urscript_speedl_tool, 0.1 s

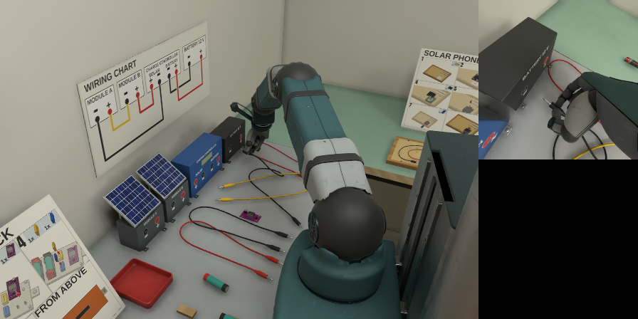R 30 774 1223, -41 90 -17, 45 36 81, 0, tips 18 36 106, 19 54 108, 6 45 63. Base. Camera 811, 0 54 84, 100 0 0

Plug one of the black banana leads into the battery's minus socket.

speedl(in_tool([0.015, 0.007, 0.005, -0.03, 0.01, -0.10]), a=5)
rq_move(255)
set_thumb([0.000, 0.000, 0.000])
set_index([0.000, 0.000, 0.000])
set_middle([0.000, 0.000, 0.000])
set_base([0.000, 0.000, 0.00])
